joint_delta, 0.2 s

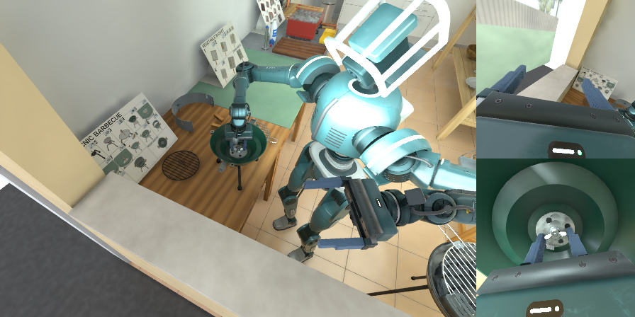R joints 69 50 -76 120 -103 95 -6, 383 -184 169, 1 0 -100, 96 -27 1, 42. L joints 57 126 -37 141 67 -8 -125, 394 320 530, 95 -30 -7, -30 -95 1, 110. Torso joints 500. Base. Camera 602 455 941, -20 -59 -78, -95 32 0

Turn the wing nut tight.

R500500500499499500500488 L500499500500500499500500 B500500500
